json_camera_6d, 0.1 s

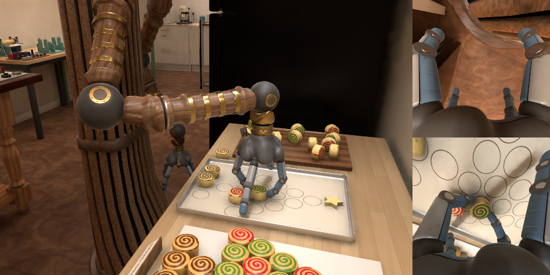R 154 154 1028, 0 93 38, 91 15 -39, 45, tips 0 -32 179, 140 0 163, 0 33 179, -136 0 166. L -145 229 1870, 0 93 38, -63 29 -72, 195, tips 0 110 179, 110 0 179, 0 -110 179, -110 0 179. Base. Camera 1442, 0 -93 -38
{"right": {"position": [0.154, 0.154, 1.028], "rotation": [0.420, -0.343, 0.840, 0.907, 0.154, -0.391], "gripper": 0.045, "thumb": [0.000, -0.032, 0.179], "index": [0.140, 0.000, 0.163], "middle": [0.000, 0.033, 0.179], "ring": [-0.136, 0.000, 0.166]}, "left": {"position": [-0.145, 0.229, 1.870], "rotation": [0.773, 0.241, -0.587, -0.634, 0.292, -0.716], "gripper": 0.195, "thumb": [0.000, 0.110, 0.179], "index": [0.110, 0.000, 0.179], "middle": [0.000, -0.110, 0.179], "ring": [-0.110, 0.000, 0.179]}, "base": [0.000, 0.000, 0.000]}

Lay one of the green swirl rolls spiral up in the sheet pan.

{"right": {"position": [0.153, 0.156, 1.026], "rotation": [0.421, -0.342, 0.840, 0.907, 0.153, -0.392], "gripper": 0.030, "thumb": [0.000, -0.028, 0.177], "index": [0.139, 0.000, 0.164], "middle": [0.000, 0.029, 0.177], "ring": [-0.136, 0.000, 0.166]}, "left": {"position": [-0.146, 0.229, 1.870], "rotation": [0.773, 0.241, -0.587, -0.634, 0.292, -0.716], "gripper": 0.195, "thumb": [0.000, 0.110, 0.179], "index": [0.110, 0.000, 0.179], "middle": [0.000, -0.110, 0.179], "ring": [-0.110, 0.000, 0.179]}, "base": [0.000, 0.000, 0.000]}
